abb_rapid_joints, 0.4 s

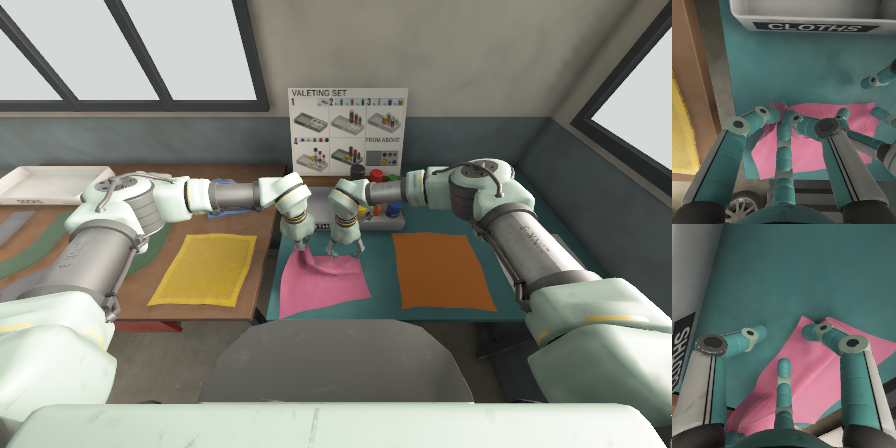R joints 82 11 -113 79 -115 77 47, 514 -27 28, 0 0 -100, -100 -5 0, 47, tips 0 -31 147, 28 16 147, -27 16 147. L joints 78 28 -97 102 -141 94 -9, 507 103 85, 16 0 -99, 51 -85 8, 2, tips 0 7 147, 11 -6 147, -7 -4 147. Torso joints 441. Base. Head 0 50. Camera 105 1 652, 64 0 -77, 0 -100 0
T_ROB_R: MoveAbsJ [82.2,10.5,-112.5,79.3,-115.2,76.8,46.6], vmax, fine, tool0;
T_ROB_R: g_MoveTo 47.1;
T_ROB_R: Set_thumb [0.0,-31.0,147.0];
T_ROB_R: Set_index [27.5,15.9,146.8];
T_ROB_R: Set_middle [-27.4,16.0,146.8];
T_ROB_L: MoveAbsJ [78.1,27.7,-96.5,102.1,-140.6,94.2,-9.1], vmax, fine, tool0;
T_ROB_L: g_MoveTo 1.9;
T_ROB_L: Set_thumb [0.0,7.2,147.2];
T_ROB_L: Set_index [10.6,-6.1,147.5];
T_ROB_L: Set_middle [-6.5,-3.7,146.6];
Set_torso [441.0];
Set_base [0.0,0.0,0.0];
Set_head [-0.1,49.9];

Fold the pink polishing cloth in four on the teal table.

T_ROB_R: MoveAbsJ [81.0,10.0,-113.3,78.4,-115.8,75.3,43.8], vmax, fine, tool0;
T_ROB_R: g_MoveTo 47.2;
T_ROB_R: Set_thumb [0.0,-30.3,146.9];
T_ROB_R: Set_index [27.7,15.9,146.8];
T_ROB_R: Set_middle [-27.6,16.0,146.8];
T_ROB_L: g_MoveTo 29.0;
T_ROB_L: Set_thumb [0.0,-18.2,130.3];
T_ROB_L: Set_index [-20.9,11.8,122.0];
T_ROB_L: Set_middle [22.2,12.8,121.8];
Set_base [-0.1,0.0,0.0];
